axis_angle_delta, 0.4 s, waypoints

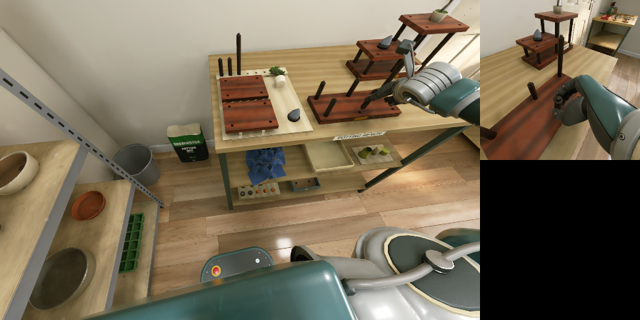R 512 -565 911, 54 14 -83, 27 -96 2, 12, tips 15 32 124, 24 58 125, 6 59 126, -10 43 56, -22 42 51. Base. Camera 120 -20 1302, 52 -10 -85, -20 -98 0

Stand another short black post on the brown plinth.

position: -0.2 0.0 -0.5; rotation: 0.66 0.16 -0.73 0.1; gripper: 0.0; thumb: 0.0 0.7 -0.2; index: -0.1 -0.2 -0.1; middle: 0.1 -0.4 -0.1; ring: 0.0 0.0 0.0; little: 0.0 0.0 0.0
base: 0.0 0.0 0.0
